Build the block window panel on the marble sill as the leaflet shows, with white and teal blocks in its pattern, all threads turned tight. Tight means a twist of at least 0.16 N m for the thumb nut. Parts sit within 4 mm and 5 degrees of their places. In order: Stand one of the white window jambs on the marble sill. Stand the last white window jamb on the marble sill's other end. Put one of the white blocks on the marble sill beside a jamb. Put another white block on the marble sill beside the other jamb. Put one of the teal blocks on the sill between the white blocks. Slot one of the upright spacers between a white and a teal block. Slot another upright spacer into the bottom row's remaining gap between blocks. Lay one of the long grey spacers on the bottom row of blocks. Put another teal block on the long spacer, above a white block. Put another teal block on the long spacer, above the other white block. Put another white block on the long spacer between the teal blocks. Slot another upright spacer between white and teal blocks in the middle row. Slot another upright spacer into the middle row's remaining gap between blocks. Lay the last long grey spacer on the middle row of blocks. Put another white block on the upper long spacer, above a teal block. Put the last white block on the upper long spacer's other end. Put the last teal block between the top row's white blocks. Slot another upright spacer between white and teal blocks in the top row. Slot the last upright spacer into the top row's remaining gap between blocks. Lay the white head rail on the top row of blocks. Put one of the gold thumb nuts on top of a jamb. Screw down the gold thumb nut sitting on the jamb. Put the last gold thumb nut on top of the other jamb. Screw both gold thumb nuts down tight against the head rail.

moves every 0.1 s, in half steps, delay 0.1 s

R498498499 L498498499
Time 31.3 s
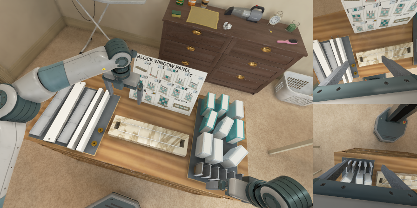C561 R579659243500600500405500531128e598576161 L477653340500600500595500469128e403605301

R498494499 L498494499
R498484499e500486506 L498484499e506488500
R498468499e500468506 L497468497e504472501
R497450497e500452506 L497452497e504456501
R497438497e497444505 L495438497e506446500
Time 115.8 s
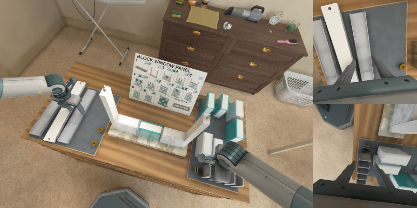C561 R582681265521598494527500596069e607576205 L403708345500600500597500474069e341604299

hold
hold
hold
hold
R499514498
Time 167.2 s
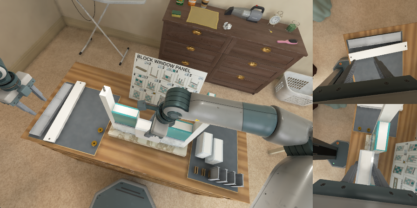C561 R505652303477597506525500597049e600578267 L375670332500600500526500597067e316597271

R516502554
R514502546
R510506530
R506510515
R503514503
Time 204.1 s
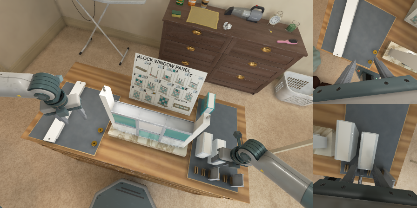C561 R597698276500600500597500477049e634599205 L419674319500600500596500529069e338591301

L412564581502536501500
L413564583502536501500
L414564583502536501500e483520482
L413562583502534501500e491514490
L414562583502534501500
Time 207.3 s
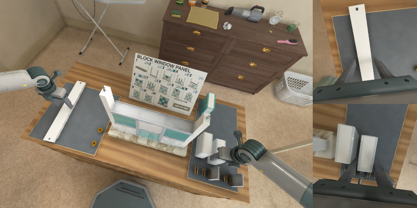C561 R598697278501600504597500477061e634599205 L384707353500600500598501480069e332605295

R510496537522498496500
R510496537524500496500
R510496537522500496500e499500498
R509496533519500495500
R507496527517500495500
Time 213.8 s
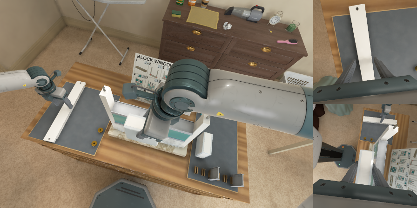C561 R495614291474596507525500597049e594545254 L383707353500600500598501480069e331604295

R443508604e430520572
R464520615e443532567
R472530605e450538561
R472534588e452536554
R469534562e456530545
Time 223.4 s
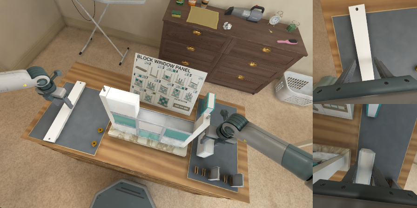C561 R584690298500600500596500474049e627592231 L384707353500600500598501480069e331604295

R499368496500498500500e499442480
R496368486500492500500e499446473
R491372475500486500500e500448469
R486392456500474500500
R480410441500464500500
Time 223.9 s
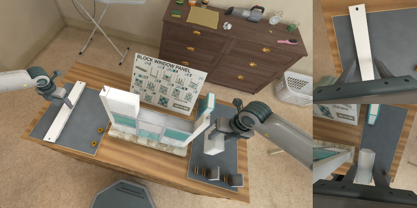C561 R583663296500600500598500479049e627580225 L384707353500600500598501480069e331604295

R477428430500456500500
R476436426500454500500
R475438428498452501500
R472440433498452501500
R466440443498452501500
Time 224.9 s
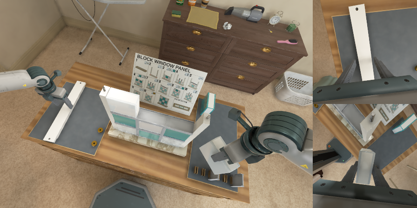C561 R568635273500600500589500545049e628570211 L384706353500600500598501480069e332604295

R423454508500454500500
R419454513500454500500e460448567
R416454518500454500500e453446571
R416454518500454500500e449448572
R416454520500454500500e449456572
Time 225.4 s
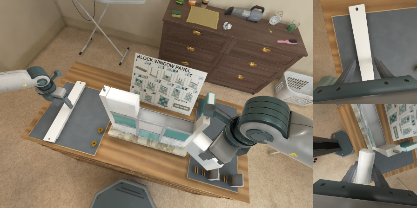C561 R551626275501600500568500573049e621560224 L384707353499600500598501480069e332604295

R416456520500454500500e448458570
R417458524501454502500e444464571
R419460532501454502500e442470571
R431470553501458502500e441482576
R446482577500462500500
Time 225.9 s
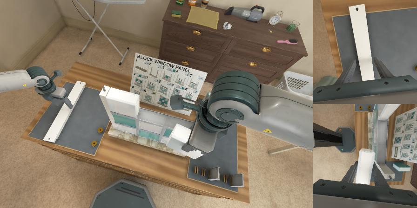C561 R533617282501600500539500592049e609550239 L384707353500600500598501480069e332604295

R474500598500476500500
R499516606
R529530592
R545536567e507536519
R552534538e517530502
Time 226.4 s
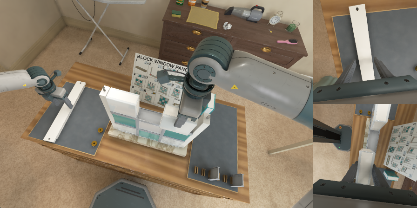C561 R529618301501600499526501597049e600553254 L383707354500600500598500480069e332604295

R544526517502500499500
R528514505
hold
hold
R501498498
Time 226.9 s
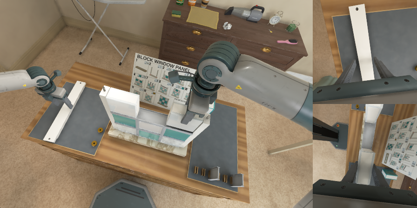C561 R537624306501600500526500597049e603558253 L384707353500600500598500480069e331604295

hold
hold
R505502495
R507506494
R509510495501500502500
R507510496
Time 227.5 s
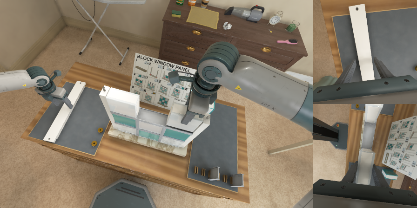C561 R537624306501600500526500597049e604558253 L383707353500600500598500480069e331604295

R505512497
R503512495
R501512496
R501508496
R501504498
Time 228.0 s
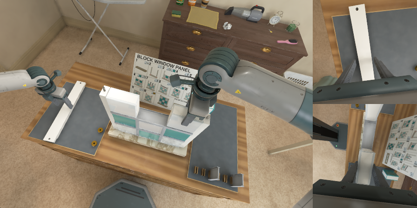C561 R538628306500600500526500597049e605560253 L384707353500600500598500480069e331604295

R501500498
hold
hold
R501500498502500499516
hold
hold
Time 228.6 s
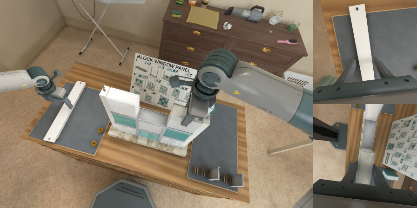C561 R538628306500600500526500597051e605560253 L383707353500600500598500480069e331604295

hold
R501488496
R501470496
R501442498
R503416497e487462489
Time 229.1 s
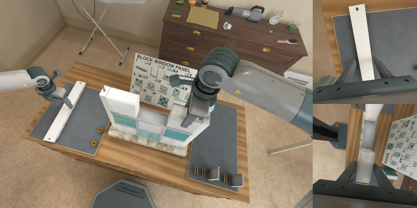C561 R538626306501600500526499597065e605560253 L384707353500600500598500480069e331604295

R520406511500508500500e486460487
R545414536500520500500e489468490
R572430560498532501500e491484498
R590446575500540500500e491492505
R596458580500544500500e489496511
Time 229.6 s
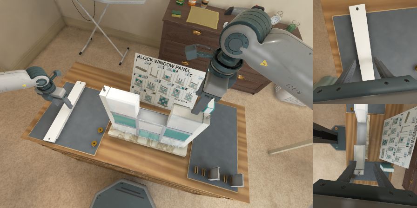C561 R546608313500600500537500593065e603553250 L383707353500600501598500480069e331604295

R593470579502546499500e486500516
R588488574502548499500e485506523
R584510569501548498500
R577532564501546498500
R574550561501546498500
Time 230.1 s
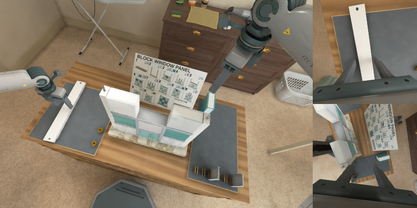C561 R565605330499600499567501574065e601553253 L383707353500600500598500480069e331604295

R569568556502546499500
R563582551502546499500
R558594549502546499500
R554602546502546499500
R553610542501546498500
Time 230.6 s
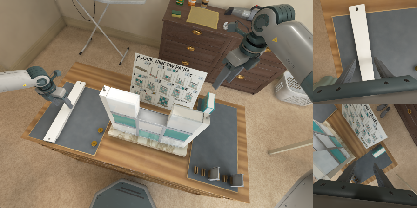C561 R579621342499600500588501547065e600561259 L384707353500600500598500480069e331604295

R550614540502546499500e495556535
R550618540502544499500
R548616539502544499500
R548618539502544499500
R548618539502544499500
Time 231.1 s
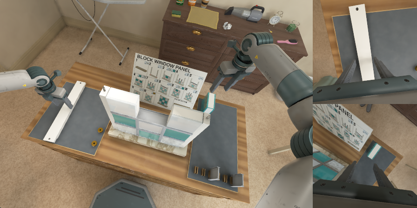C561 R589646352499600500599501515065e600574266 L383707353500600500598501480069e331604295

R548618539502544499500
R548616539502544499500
R543612536502542499500
R537604530501536498500
R524588520501524498500
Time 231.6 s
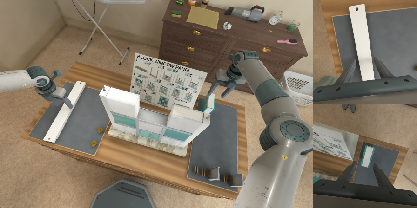C561 R599672361499600500598501482065e594591275 L384707353500600500598501480069e331604295

R513568509
R506546500502504499500
hold
hold
hold
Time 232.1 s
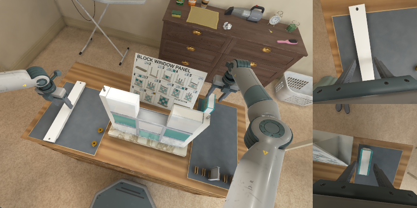C561 R601684363500600500597500474065e590601279 L383707353500600500598500480069e331604295

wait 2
R499516496
R499534496
R499552496
R501556498
R501552498
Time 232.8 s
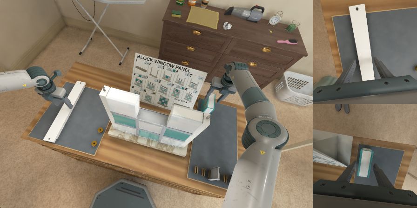C561 R601689363500600500597500474065e589604279 L383707353500600500598500480069e331604295

R501544496500502500500
R499528496
hold
hold
hold
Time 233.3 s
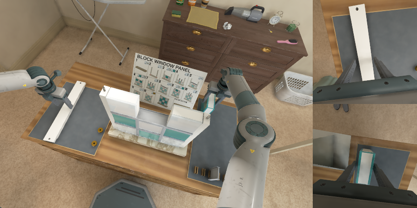C561 R601698363500600500596500474065e586610281 L384707353500600500598500480069e331604295

hold
hold
R500496494
hold
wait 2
R500498494500500500460
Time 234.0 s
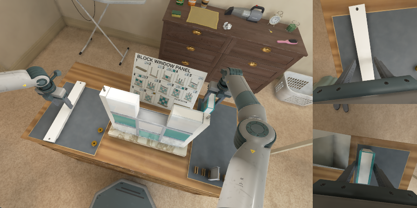C561 R601698363500600500596500474065e586610281 L383707353500600500598500480069e331604295

R500498494500500500460
R498498494500500500460
R499498496500500500490
R499498496500498500490
R499498496500498500490
R500496494
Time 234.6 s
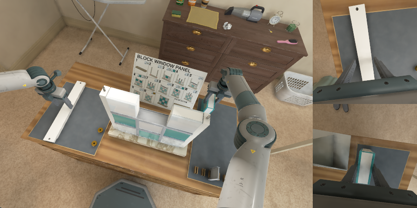C561 R601698363500600500596500474049e586610281 L384707353500600500598500480069e331604295

R500478494500500500500
R500454494
R501418496
R501392496
R501374496
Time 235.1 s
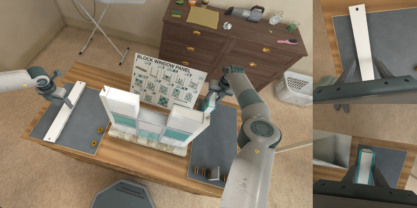C561 R601692363500600500597500474049e588606280 L384707354500600500598500480069e331604295

R497366490
R493370475500494500500e520418476
R488382454500488500500e541416458
R482412424500480500500e564424435
R474442403499474502500e572442421
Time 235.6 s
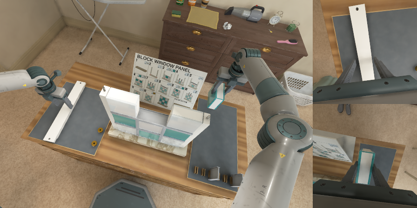C561 R600665360501600500597499477049e594588274 L383707354500600500598500480069e331604295

R471464384499470502500
R467470374499466502500
R463470369499464502500
R462468365498462501500
R462468365498462501500
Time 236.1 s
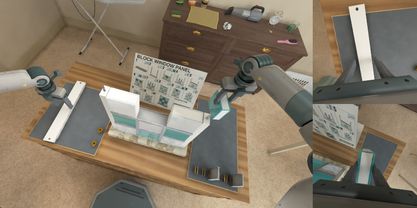C561 R594655337500600501600500499049e612577253 L384707353500600500598500480069e331604295

R462468365498462501500e549484406
R460468366499462502500e542486410
R462468365499462502500e538490411
R462468365499462502500e535496412
R462468365498462501500e531500415
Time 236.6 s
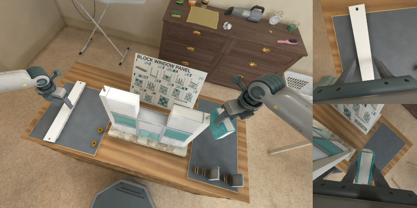C561 R586649309500600501596499527049e623573232 L384707353500600500598500480069e331604295

R458468366498462501500e526502419
R454468367498460501500e521502424
R439464382498458501500
R422458403498456501500
R401454437498456501500
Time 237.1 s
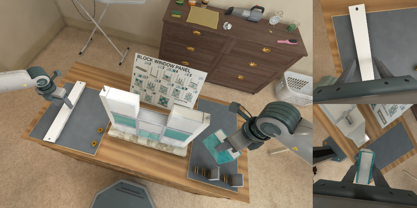C561 R576642281501600501585499553049e629573213 L384707353500600500598500480069e331604295

R383452473498456501500e466444565
R372452503498458501500e447430595
R367452523499460502500e434430611
R367454529499460502500e425432613
R368454531499462502500e416438613
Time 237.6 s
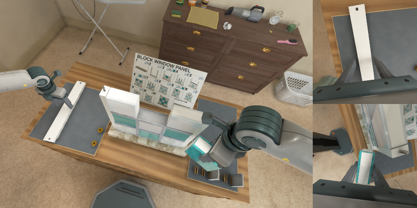C561 R555633274501600500566499575049e621561225 L384707353499600500598501480069e332604295

R368456531501462502500e409442609
R368456533501462502500e404448604
R371458535501462502500e400456597
R375460537501464502500e398464591
R387472543501472502500e404476583
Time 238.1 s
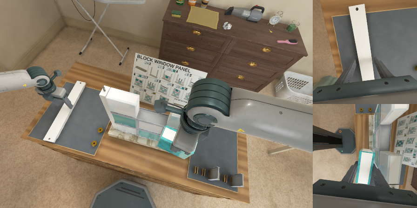C561 R525623283501600500539500592049e602548248 L384707353500600500598501480069e332604295

R406488550501480502500e415490577
R431504552
R454510545
R475508529
R489504513
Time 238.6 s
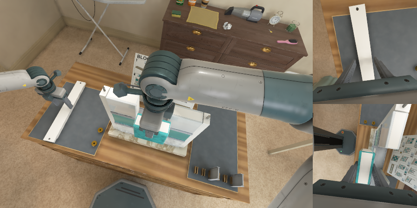C561 R505621293500600499526501597049e584545263 L383707354500600500598500480069e332604295

hold
hold
hold
hold
hold
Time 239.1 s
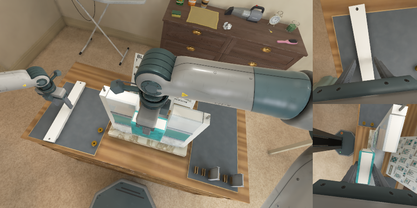C561 R503622295500600500526500597049e583546265 L383707353500600500598500480069e331604295

hold
R501498498
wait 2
R507500512
R512502528502498499500
R516502545
R518502553
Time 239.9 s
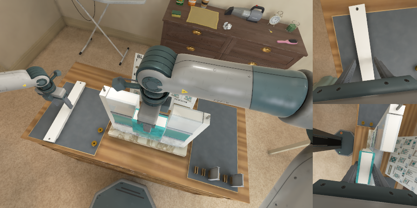C561 R504623299500600500525500597049e583547266 L383707353500600500598500480069e332604295

R519502557
R517502557
R516502552e490514515
R514504544e491512513
R509506527
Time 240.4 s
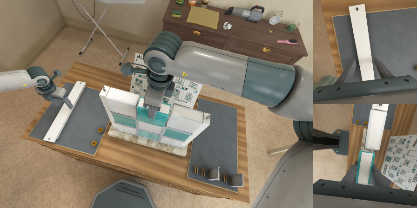C561 R508624311500600500525500597049e582551269 L383707354500600500598501480069e331604295

R505510511
R502514501
R503514497
R501514498
R501512498
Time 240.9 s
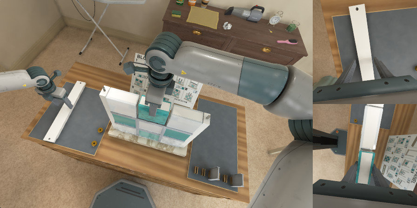C561 R508627314500600500525500597049e582553270 L383707353500600500598500480069e331604295

R501508498
hold
hold
R501502498502500499519
hold
hold
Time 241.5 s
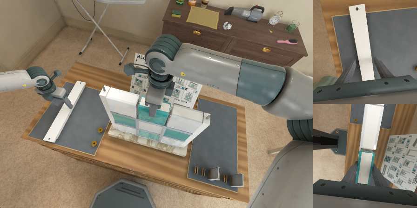C561 R508628314500600500525500597057e582554271 L383707353500600500598500480069e331604295

hold
R501494496
R501476496
R501452496
R503422497
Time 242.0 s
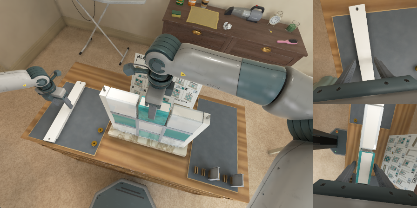C561 R508628314500600500525499597068e582553270 L383707353500600500598500480069e331604295

R513402494e496458476
R543398484e518460460
R580410475e547472444
R613434466e573492433
R629454464e582506428
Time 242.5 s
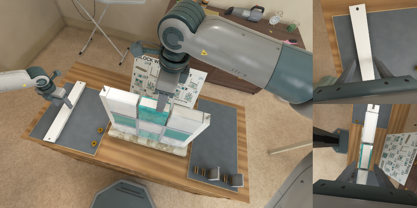C561 R516608312500600501525499597068e584546263 L383707353500600500598500480069e332604295

R635474462e586520427
R637486462e584528428
R637494462e582532426
R637496462e577536424
R636500460e571538423
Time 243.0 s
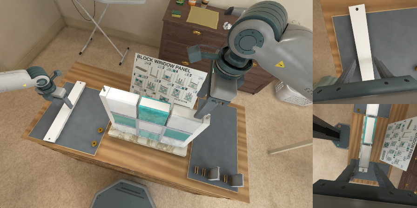C561 R545603304500600501525499597068e604549246 L384707353500600500598500480069e331604295

R636504460e566542422
R633518454e564548423
R623538451e562554421
R601566444
R578592442
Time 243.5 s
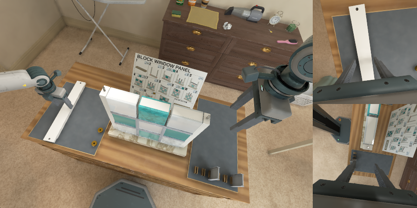C561 R573607295500600501525499597068e619559228 L384707353500600500598500480069e331604295

R552610440
R536620441 L499498498
R526624441e531566446
R522626442e527562445
R520626443
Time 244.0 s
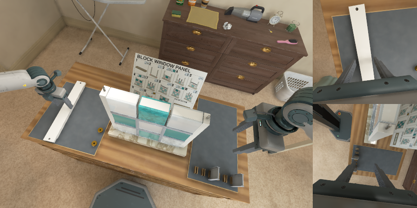C561 R584632283500600501525499597068e629575213 L384707353500600500598500480069e331604295

R520626443
R522626442
R522626442
R522624442
R522624444e506548451
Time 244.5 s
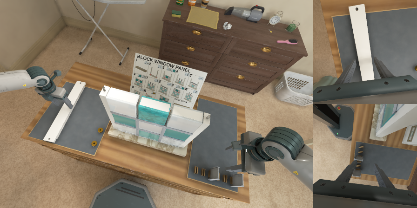C561 R589660271500600500525499597068e634589200 L384706353500600500598500480069e331604295

R520616451
R514606459
R507584473
R503564487
R501536496
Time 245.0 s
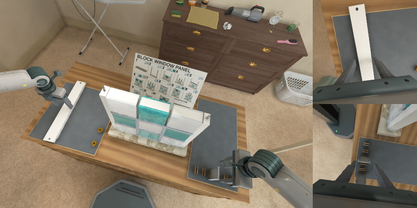C561 R592683263500600500525500597068e635598191 L384706353500600500598501480069e332604295

R501516498
R499502498
hold
hold
hold
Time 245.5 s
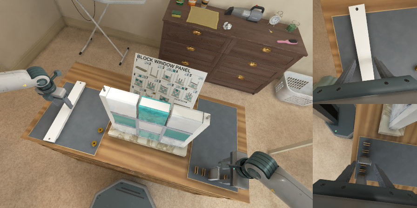C561 R592686262500600500525499597068e635600191 L384706353500600500598501480069e332604295

hold
R500498500
R498498501
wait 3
R499512496498498501500
R498528494498496501500
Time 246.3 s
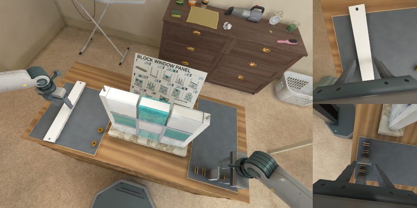C561 R592686263500600501525499597068e635600191 L384706353500600500598501480069e332604295

R500546494
R500554494
R499554496
R499546496
R499528498
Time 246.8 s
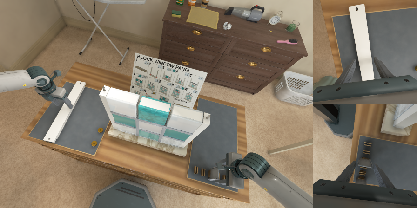C561 R592695262500600499523501597068e635602194 L384706353500600500598501480069e332604295

hold
hold
hold
R499498498500500500460
R499498498500500500460
R499498498500500500460
